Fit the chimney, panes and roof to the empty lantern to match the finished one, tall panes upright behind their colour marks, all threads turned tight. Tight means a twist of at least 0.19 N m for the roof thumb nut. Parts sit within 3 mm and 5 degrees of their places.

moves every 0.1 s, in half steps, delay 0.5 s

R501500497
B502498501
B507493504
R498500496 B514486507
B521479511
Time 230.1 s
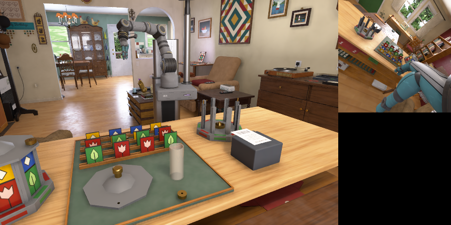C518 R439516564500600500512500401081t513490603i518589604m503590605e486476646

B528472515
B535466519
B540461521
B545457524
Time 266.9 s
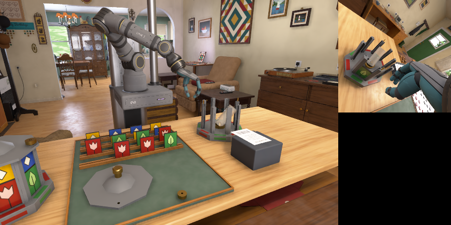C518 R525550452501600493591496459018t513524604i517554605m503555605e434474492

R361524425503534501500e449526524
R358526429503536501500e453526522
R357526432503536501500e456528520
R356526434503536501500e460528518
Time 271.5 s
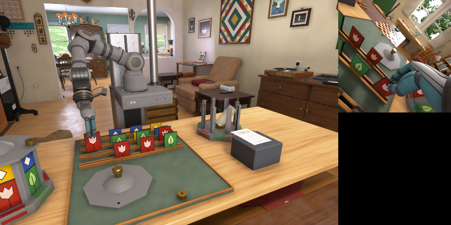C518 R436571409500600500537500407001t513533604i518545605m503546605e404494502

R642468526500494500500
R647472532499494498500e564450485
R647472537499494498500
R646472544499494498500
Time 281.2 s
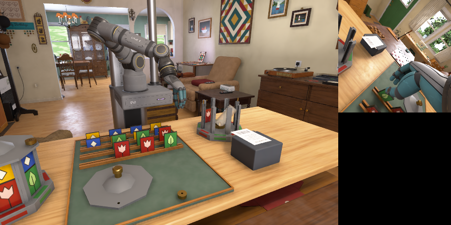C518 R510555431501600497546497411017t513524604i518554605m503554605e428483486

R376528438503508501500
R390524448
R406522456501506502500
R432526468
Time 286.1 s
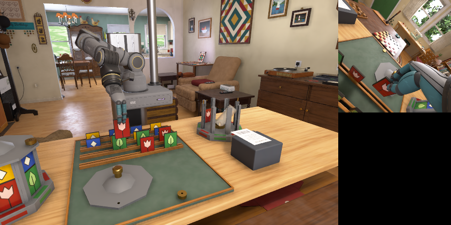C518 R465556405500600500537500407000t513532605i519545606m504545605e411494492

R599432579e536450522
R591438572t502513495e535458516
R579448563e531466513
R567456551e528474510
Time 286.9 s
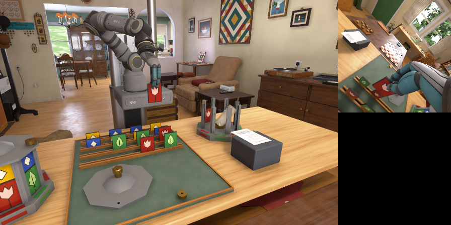C518 R493532427499600500537500407000t513532605i519545606m504545605e421475501

hold
hold
hold
R499498498
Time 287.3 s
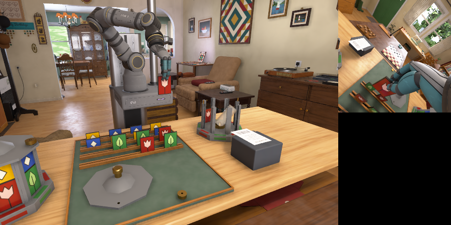C518 R500527434499600500537500407000t513532604i519545606m504545605e424471502

R495492496500504500500
R489480492500512500500
R480464488500522500500e515478521
R473448482500532500500e526466534
R468430481497542499500e540458543
R469416482498548501500e552452550
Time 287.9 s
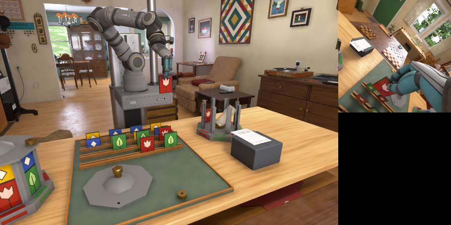C518 R501526434499600500537500407000t513532604i519545606m504545605e425471502

R471402488498554501500e568450553
R480396497500558500500e585450555
R491398505500558500500e600454559
R503408510500554500500e612462561
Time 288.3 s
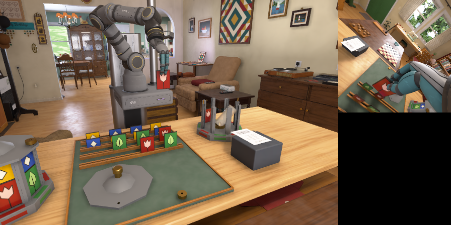C518 R498521432500600500526500404000t513532604i519545606m504545605e427469504

R512424514498544501500e621470566
R514442515498532501500e626480570
R517456511498526501500
R525456514498528501500e619504549
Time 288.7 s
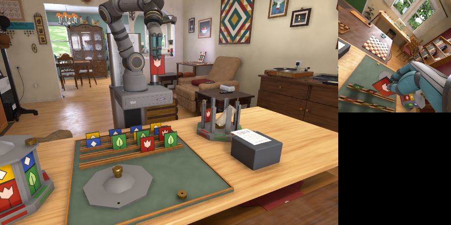C518 R494507430500600500498500400000t513532604i519545606m504545605e436461512

R550450524498538501500e613516523
R584452538498552501500e612528499
R621472548498560501500e624542483
R646510553500560500500e633558474
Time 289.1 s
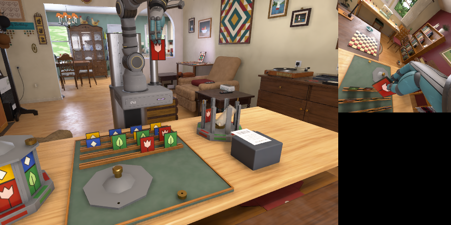C518 R495495432499600500475499403000t513532604i519545606m504545605e453456522

R653552549500554500500
R645588542501548502500
R631614536501540502500
R613630532501536502500
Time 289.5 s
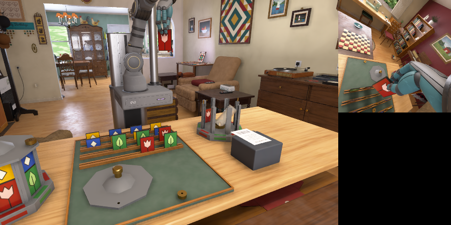C518 R503487437499600498455498411000t513532604i519545606m504545605e471457528

R594636526500530500500e577578488
R573632523500526500500e564572494
R555618519500522500500e549564499
R540600516499518498500e538550500
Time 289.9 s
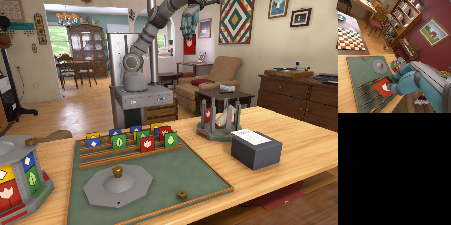C518 R526494444498600498432497427000t513532604i519545606m504545605e491466525

R526574511499512498500
R514548506
R505524504500504500500
hold
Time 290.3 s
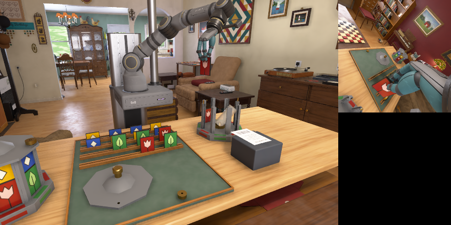C518 R540515449496600499421496439000t513532604i519545606m504545605e504479522

Rt503512496i498491496
hold
hold
hold
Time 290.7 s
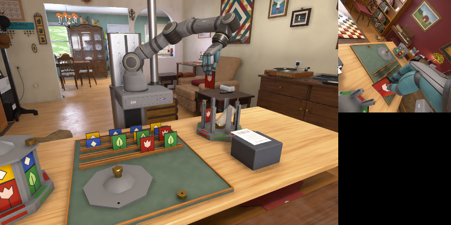C518 R545526451497600498417496445000t513532604i519545606m504545605e509485522

hold
R496498497
hold
hold
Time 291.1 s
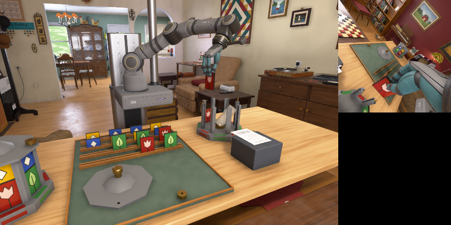C518 R545527451497600498416496445000t514532605i518545605m504545605e510486522

hold
R497498499
Rt501513495i500492496
hold
hold
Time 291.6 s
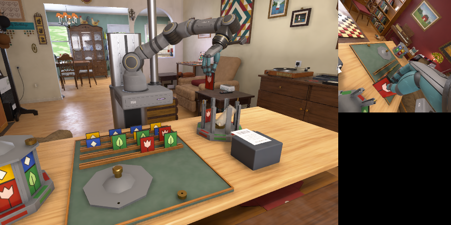C518 R545527451497600498416496445000t514532605i517545605m504545605e510486522

R499504498
R497510499
R497526499
R497540499
R499550498
R499556498
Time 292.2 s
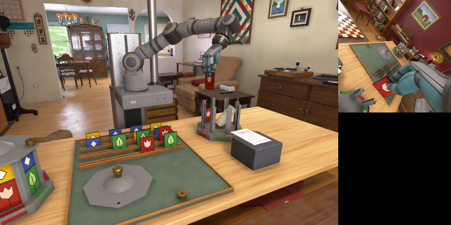C518 R545527451497600498416496445000t514533604i518546605m504545605e510486522

R499548498
R497538499501500497500
R497522499
hold
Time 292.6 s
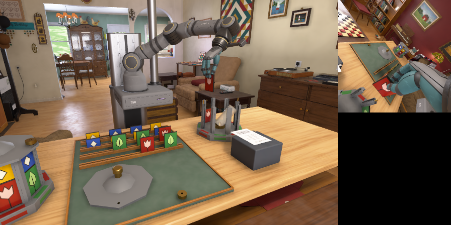C518 R545530451497600498416496445000t514533604i518546605m504545605e510486523

hold
hold
hold
R497506499504490503500
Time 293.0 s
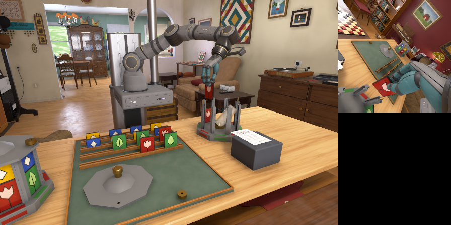C518 R545538451496600498416496445000t514533604i518546605m504545605e511488524

R499512498508484503500
R499516498508482503500
R499518498
R497518499
R497518499
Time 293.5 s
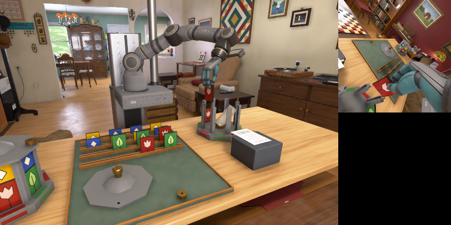C518 R545539451498600499416497445000t514533604i518546605m504545605e511488524

R497516499
R497516499
R499514498
R499512498t500512496i499491497
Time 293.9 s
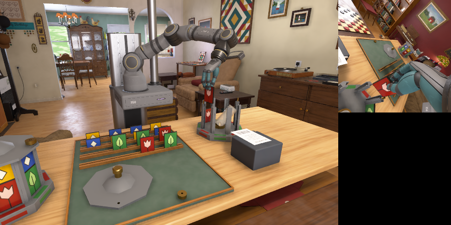C518 R545542451496600502421498439000t514533604i518546605m504545605e511487524

R499508498
hold
hold
hold
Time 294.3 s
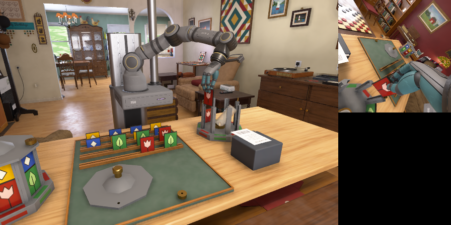C518 R545544451496600502421498438000t514533604i518546605m504545605e511488524

hold
R497506499
R497514499
R497532499
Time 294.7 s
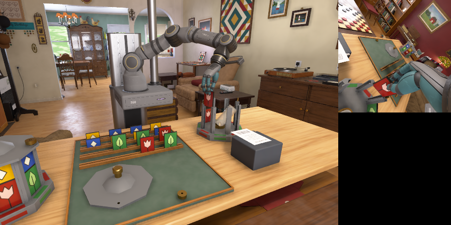C518 R545546451496600502421498438000t514532605i519545605m504545605e512488524

R497548499
R499568498
R497584499
R499592498
R497592499
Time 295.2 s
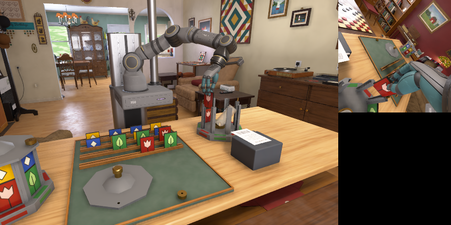C518 R545547451496600502421498438000t514532605i519545605m504545605e512489524

R497582499
R497568499t500510497i499494498m500497499
R498550501t500503499i500498499m500499499
R498536501t500499500i500501500m500501500
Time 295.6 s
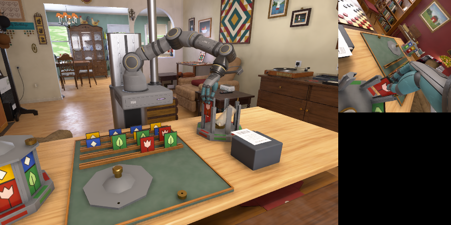C518 R545558451496600502421498438000t514532605i519545605m504545605e513492524

Rt500499500i500501500m500501500
Rt500498500i500502500m500502500
R499502498t500498500i500502500m500503500
Rt500494500i500506500m500506500
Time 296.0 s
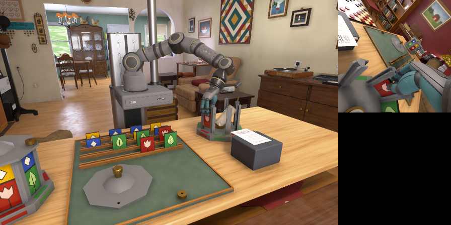C518 R545570451496600502421498438001t514532605i519546606m503545605e516497523

Ri500507500m500507500
Ri499506500
Rt499498500
hold
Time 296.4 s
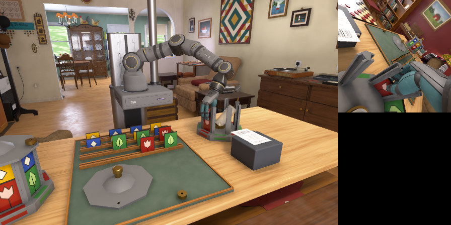C518 R545574451496600502421498438005t513530605i519547606m503547605e516500523

hold
R497490499
R497480499
R497458499
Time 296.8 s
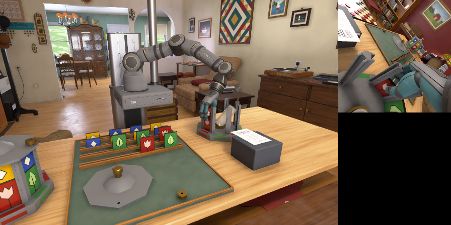C518 R545574451496600502421498438017t513525605i518554606m503554605e516500523

R500440500
R500426500500498500500
R502422499500494500500
R503428501500486500500e487466518
R508438503500476500500
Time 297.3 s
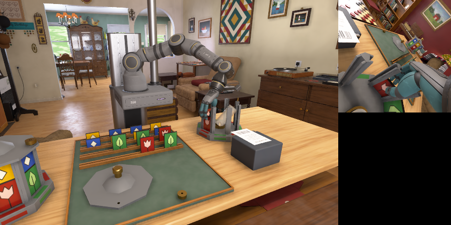C518 R545572451496600502421498438018t513524605i518555606m503554605e516499523

R511448503501466497500
R514456506501458497500t500499500i500501500m500502500
R516464505501452497500t500493500i500507500m500507500
R519470506502448499500t500487500i500512500m500512500
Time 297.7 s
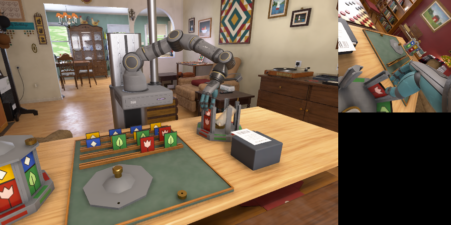C518 R545562451496600502422498437018t513524605i518555606m503554605e515494524

R520478508502446499500t500483500i500516500m500516500
R519482506502444499500t500482500i500518500m500518500
R520486508501444497500t500483500i500516500m500516500
R521488505501444497500t500489499
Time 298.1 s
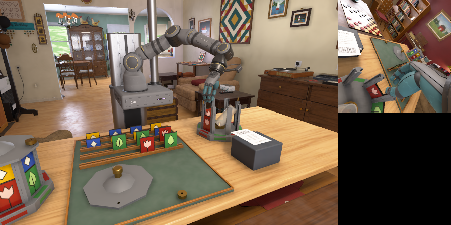C518 R547554452497600502434499425019t513524605i518555606m503555605e512488528

R522490507501444497500
R522492507501444497500
R519494506499444498500
R520496508499444498500
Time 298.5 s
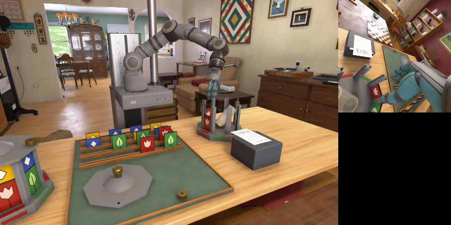C518 R550550453497600502458500409056t512505605i518574606m503574606e508482531

R519498506499444498500
R519500506502444499500
R519500506502444499500
R522500507501444497500
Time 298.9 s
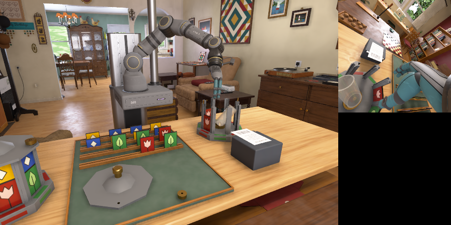C518 R553549454498600501487501401071t512497604i518582606m503581606e504476533

R522498507501444497500
R521498505501444497500
R519500506501444497500
R519500506501444497500
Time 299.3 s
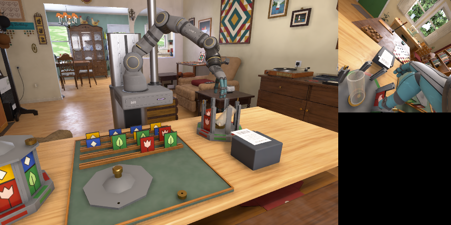C518 R557549455498600501517501401072t512497604i518582606m503581606e499472532

R519500506501444497500
R519500506499444498500
R521498505499444498500
R521498505499444498500
